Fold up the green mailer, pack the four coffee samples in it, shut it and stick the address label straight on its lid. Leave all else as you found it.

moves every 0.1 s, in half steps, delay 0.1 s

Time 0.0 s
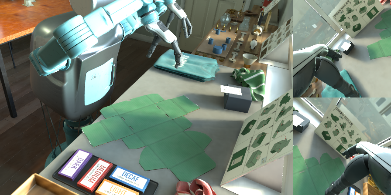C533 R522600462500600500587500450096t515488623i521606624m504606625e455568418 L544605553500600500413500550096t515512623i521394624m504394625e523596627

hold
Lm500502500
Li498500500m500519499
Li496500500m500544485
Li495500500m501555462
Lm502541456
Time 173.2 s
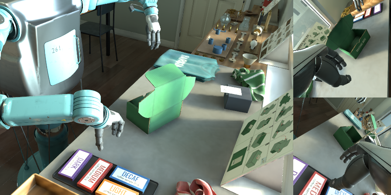C533 R481644399500600500547500588063t515508625i521585625m504586626e402601375 L512618539499600500458500591026t515474624i521433625m504432625e466580621

B502476524
B501485515
hold
hold
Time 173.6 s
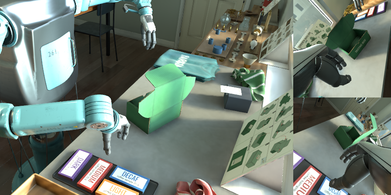C533 R485644397500600500542499591063t515508625i521585625m504586626e407601369 L508618538499600500453500588026t515474624i521433625m504432625e458580618

hold
hold
hold
hold
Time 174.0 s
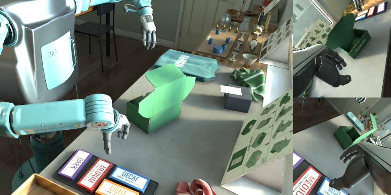C533 R485644397500600500542500591063t515508625i521585625m504586626e407601370 L509618538499600500453500588026t515474624i521433625m504432625e458580618

hold
R527530475
R551556451
R554562450499498502500
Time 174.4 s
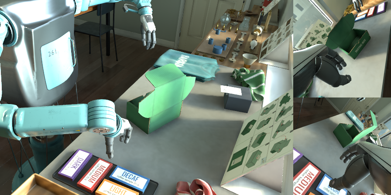C533 R488648394500600501542499591063t515508625i521585625m504586626e409602370 L509618539499600500453500588026t515474624i521433625m504432625e458580618

R544548461
R525526478
hold
hold
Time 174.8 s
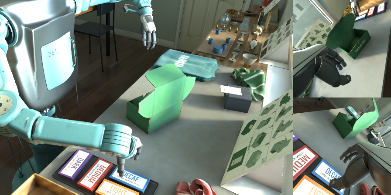C533 R496656387500600500541500591063t515508625i521586625m504586626e420605377 L509618539499600500453500588026t515474624i521433625m504432625e458580618

R500500500
R500506500
R504524500503500497500
R506544501506500496500
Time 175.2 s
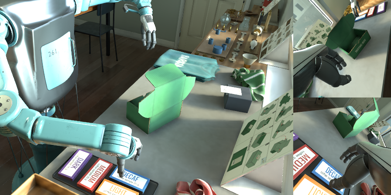C533 R496658387501600501542499591063t515508625i521586625m504586626e421606377 L509618539499600500453500588026t515474624i521433625m504432625e458580618

R506546501
R502538501
R500524500
R500514500
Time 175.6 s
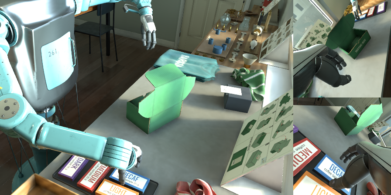C533 R497666387501600503541497591063t515508625i521586625m504586626e422608380 L509618539499600500453500588026t515474624i521433625m504432625e458580618

R499506497
R496502494
R495502491
R497502492
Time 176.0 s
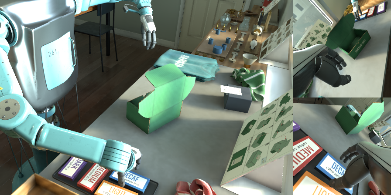C533 R496667386502600503541497591063t515508625i521586625m504586626e422609380 L509618538499600500453500588026t515474624i521433625m504432625e458580618

R499502497
R501504503
R503510503
R501512503
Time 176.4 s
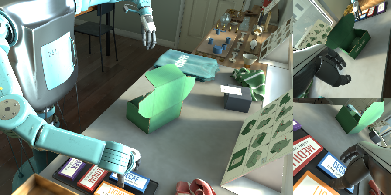C533 R496668386502600503542497591063t515508625i521586625m504586626e422609380 L509618538499600500453500588026t515474624i521433625m504432625e458580618

hold
R500502500
hold
Rt500505500i500495500m500495500
hold
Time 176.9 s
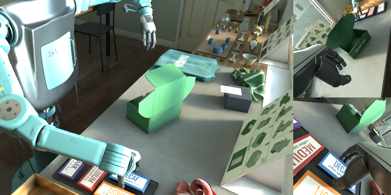C533 R496670386502600503541497591063t515508625i521586625m504586626e423610381 L509618538499600500453500588026t515474624i521433625m504432625e458580618

Ri500495500m500495500
Rt500504500i500495500m500495500
Rt500504500
Rt500501500i500499500m500499500
Rt500505499i500498499m500499499
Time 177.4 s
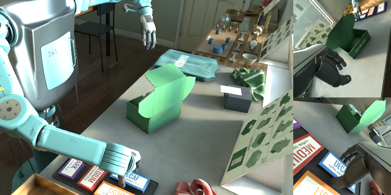C533 R497669386502600503541497591052t515512625i521579626m504580626e423610381 L509618539499600500453500588026t515474624i521433625m504432625e458580618

Rt501508499i500496499m500498499
hold
Rt500508500i500494500m500496500
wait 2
Rm500496499
R500492500
R500474500497502503500
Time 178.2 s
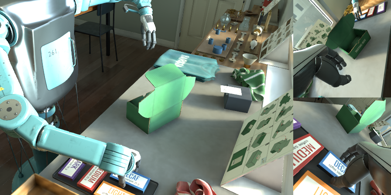C533 R496669386502600503541497591051t515513625i521579625m504580625e422610381 L509618539499600500453500588026t515474624i521433625m504432625e458580618

R500450504495506502500
R499428508497510501500e474472471
R492428518501522498500e456474462
R484446535502540496500
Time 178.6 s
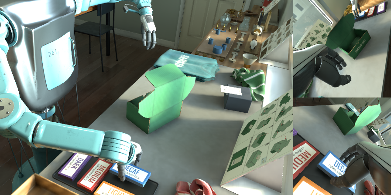C533 R496657387501600500547500588051t515513625i521579625m504579625e417605375 L509618538499600500453500588026t515474624i521433625m504432625e458580618

R478468547502552496500
R478476554502554495500
R478480558502554495500
R476482562502554495500
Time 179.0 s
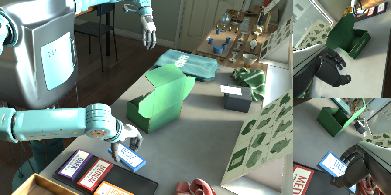C533 R493651396503600499573498569051t515513625i521579625m504579625e405604369 L509618538499600500453500588026t515474624i521433625m504432625e458580618

R476486562502554495500
R476488562503556493500
R477488560503556493500
R479488561502554495500
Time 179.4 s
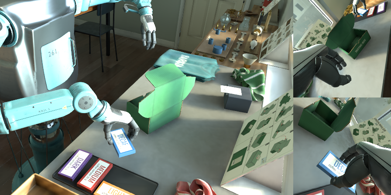C533 R488648409507600498594494535051t515513625i521579625m504579625e398603367 L509618539499600500453500588026t515474624i521433625m504432625e458580618

R480488559502556495500
R480490559502556495500
R480490559501556494500t501508499m500497500
R482490560501556494500
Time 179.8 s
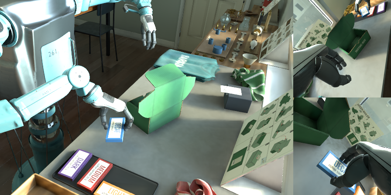C533 R482645423511599495599489490051t515513625i521579625m504579625e406615375 L509618538499600500453500588026t515474624i521433625m504432625e458580618

R484492554500550496500
R489494539501536498500
R494496528500526500500
R495498531500520500500e550494529
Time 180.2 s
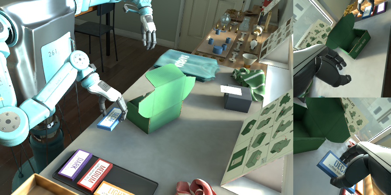C533 R480643433512599493590486459051t515513624i521579625m504579626e418623387 L509618539499600500453500588026t515474624i521433625m504432625e458580618

R495498535501520498500e575430504
R496496533501522498500e596370491
R496496524500526500500e600348508
R497498521500528500500e586370533
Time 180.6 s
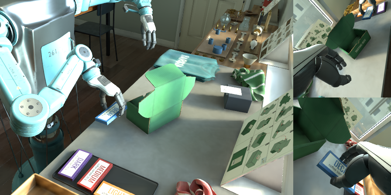C533 R479643439513599491583484447051t515513624i521579625m504579626e431609387 L509618538499600500453500588026t515474624i521433625m504432625e458580618

R498496523500528500500e570400549
R508496536500526500500e562422566
R527500556501522498500e560438585
R550504569501514498500e554448599
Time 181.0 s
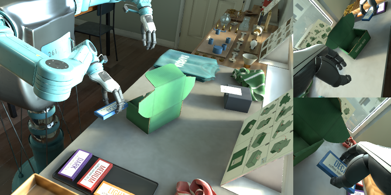C533 R479642444512599488571483432051t515513624i521579625m504579626e447587397 L509618538499600500453500588026t515474624i521433625m504432625e458580618

R567504570497506497500e543458599
R578504566495500496500e531480591
R582504566495498496500e523512581
R585504565e514542570
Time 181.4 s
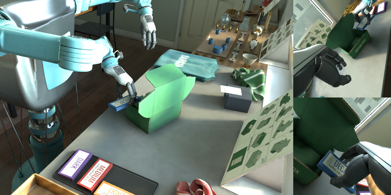C533 R494644460514598484566479427051t515513624i521579625m504579626e458579421 L509618539499600500453500588026t515474624i521433625m504432625e458580618

R585506560e508560565
R582510553e500562562
R577520539504498500500e497558556
R564532523511500505500e493554541
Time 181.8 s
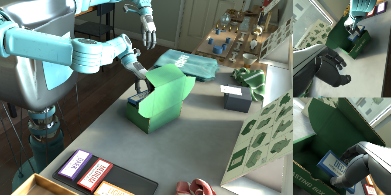C533 R510645472514598484566479428051t515513624i521579625m504579626e459588432 L509618538499600500453500588026t515474624i521433625m504432625e458580618

R548550502517498512500e492548518
R531562490518498515500e492536503
R517560488513498510500
R505556494510498507500
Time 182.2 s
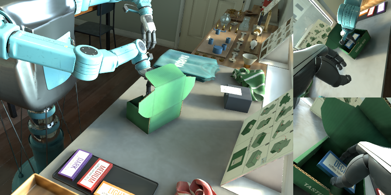C533 R520654474506600493567491426051t515513624i521579625m504579626e457597438 L509618538499600500453500588026t515474624i521433625m504432625e458580618

R502554495510500507500
R502550496508500506500
R501538498
R498526499
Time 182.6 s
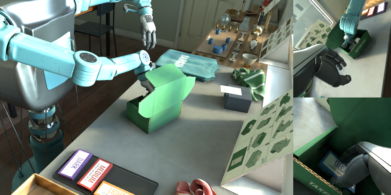C533 R521666474500600500567500426051t515513624i521579625m504579626e455603439 L509618538499600500453500588026t515474624i521433625m504432625e458580618

hold
Rt500505500i500497500m500499500
Rt500501500i500499500m500499500
Rt500499500i500501500m500501500
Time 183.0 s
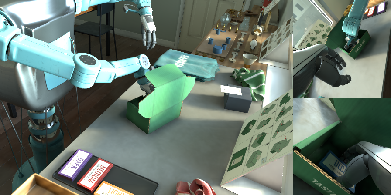C533 R521669474500600501567500426051t515513625i521579626m504579626e455605439 L509618538499600500453500588026t515474624i521433625m504432625e458580618

Rt500498500i500502500m500502500
Rt500498500i500503500m500503500
Rt500497500i500503500m500503500
Rt500496500i500505500m500505500
hold
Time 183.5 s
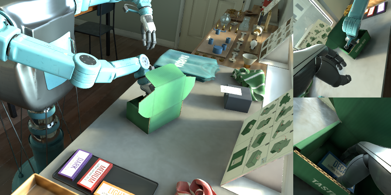C533 R521669474500600501567500426058t515510625i521583626m504583626e455605439 L509618538499600500453500588026t515474624i521433625m504432625e458580618

hold
hold
hold
hold
R500474500495500498500
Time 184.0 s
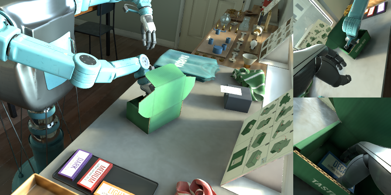C533 R521669474500600501567500426064t515507625i521586626m504586626e455605439 L509618538499600500453500588026t515474624i521433625m504432625e458580618

R499446502492500494500
R498432504493500492500
R496432505491500491500e511464494
R486434507486500487500
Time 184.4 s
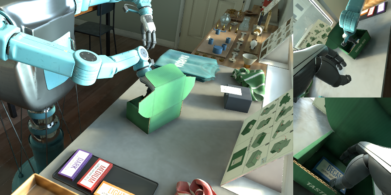C533 R521656474506600495567492426064t515507625i521586626m504586626e457599437 L509618538499600500453500588026t515474624i521433625m504432625e458580618

R472438509482502485500
R452452496485502489500
R437466480491500491500
R426480460495500496500e497494435
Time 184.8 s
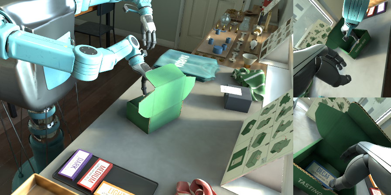C533 R512645473515598485566479428064t515507625i521586626m504586626e457595432 L509618539499600500453500588026t515474624i521433625m504432625e458580618

R421490446e496476428
R416496438500500504500e494458427
R415496435502500505500e491444428
R416496433504502506500e486436430
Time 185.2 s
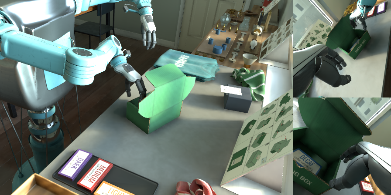C533 R494643460516598485566478428064t515507625i521586626m504586626e456588416 L509618538499600500453500588026t515474624i521433625m504432625e458580618

R421496433505498509500t500501500e481430432
R431498435502478510500e470422425
R442502434500458509500e454434413
R462506428500450509500e432458394
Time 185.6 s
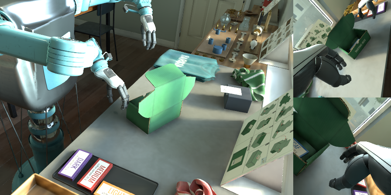C533 R481643448513598488574482436063t515508625i521586626m504586626e452576405 L509618539499600500453500588026t515474624i521433625m504432625e458580618

R483512422499448508500e412480385
R497514420499446508500e395480388
R503514420499444506500e375492393
R506512419499444506500e361514404
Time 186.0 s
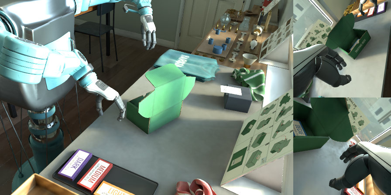C533 R477645432511599493594487470063t515508625i521586626m504586626e434569382 L509618538499600500453500588026t515474624i521433625m504432625e458580618

R509514418499446506500e365526425
R511516417499446506500e381520448
R512514420500446504500e403510467
R512512426500450504500e434500481
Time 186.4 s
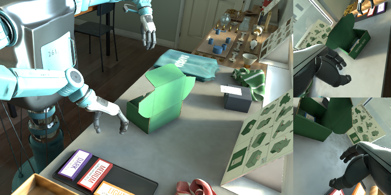C533 R479649413508600497599492514063t515508625i521586626m504586626e402573364 L509618538499600500453500588026t515474624i521433625m504432625e458580618

R511512432500454504500e469492495
R511510441500458504500e497474501
R512508449499466502500e507476503
R512508455497472501500e508498501
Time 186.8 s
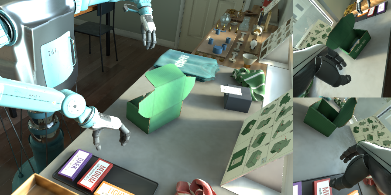C533 R481651401506600499591495541063t515508625i521586626m504586626e399570364 L509618539499600500453500588026t515474624i521433625m504432625e458579618

R510506458497472501500
R509510451498466504500
R511512437499456506500
R513514429500450504500
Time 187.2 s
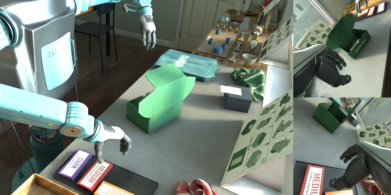C533 R483653389503600499577498564063t515508625i521586626m504586626e401576364 L509618538499600500453500588026t515474624i521433625m504432625e458580618

R514514425500446504500
R513514427498446504500
R515512434498452504500
R510510450498464504500
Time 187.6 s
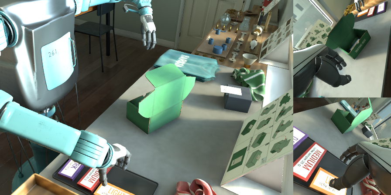C533 R486656375501600501551499586063t515508625i521586626m504586626e410582367 L509618538499600500453500588026t515474624i521433625m504432625e458580618

R504506476
hold
hold
R501500498
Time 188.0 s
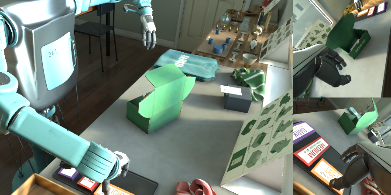C533 R487657371500600501541499591063t515508625i521586626m504586626e418586371 L509618538499600500453500588026t515474624i521433625m504432625e458580618

R501500498
hold
R498510499
R499536497500502500500
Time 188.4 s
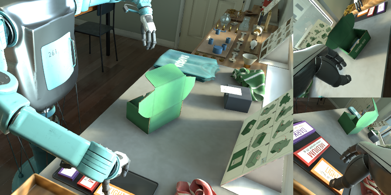C533 R487657370500600500541500591063t515508625i521586626m504586626e418586371 L509618538499600500453500588026t515474624i521433625m504432625e458580618

R500550496500504500500
R499546497
R498536499
R500530500
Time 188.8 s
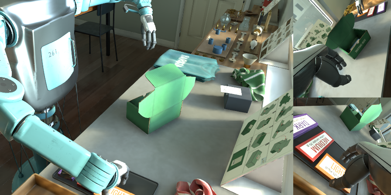C533 R486666370500600500542500591063t515508625i521586626m504586626e420591372 L509618538499600500453500588026t515474624i521433625m504432625e458580618

R500522500
hold
R500502500
Rt500502500i500498500m500497500
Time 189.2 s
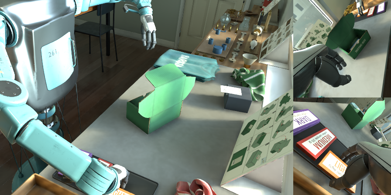C533 R486670370500600500542500591063t515508625i521586626m504586626e421594374 L509618538499600500453500588026t515474624i521433625m504432625e458580618

Rt500504500i500496500m500495500
Rt500504500i500495500m500495500
Rt500504500i500495500m500494500
Rt500504500i500495500m500495500
Rt500500499i500499500m500499500
